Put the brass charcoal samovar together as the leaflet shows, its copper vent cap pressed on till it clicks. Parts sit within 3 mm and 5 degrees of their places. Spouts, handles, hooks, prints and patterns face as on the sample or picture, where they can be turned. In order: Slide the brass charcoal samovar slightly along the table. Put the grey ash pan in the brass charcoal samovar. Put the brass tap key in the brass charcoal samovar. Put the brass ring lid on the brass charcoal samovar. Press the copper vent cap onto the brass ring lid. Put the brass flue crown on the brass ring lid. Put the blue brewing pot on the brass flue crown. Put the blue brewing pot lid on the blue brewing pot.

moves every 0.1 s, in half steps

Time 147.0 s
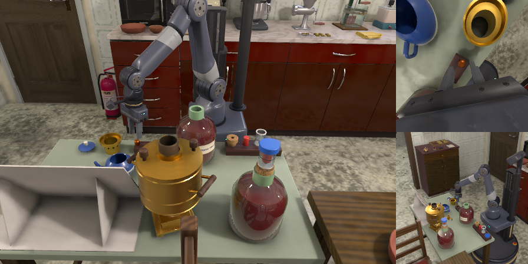C534 R443648469496600495427501569038e496537516

hold
hold
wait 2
R500500498
hold
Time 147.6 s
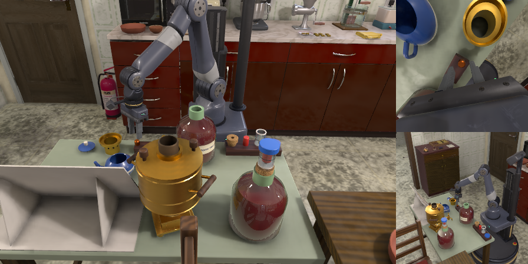C534 R443648468495600495427500569038e496537516

hold
hold
R502508500
R504518500
R502530498
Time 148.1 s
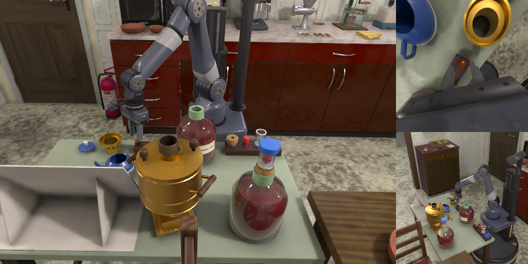C534 R444651468495600495427500569038e495538515

R500536498
R500530500
R500522500
hold
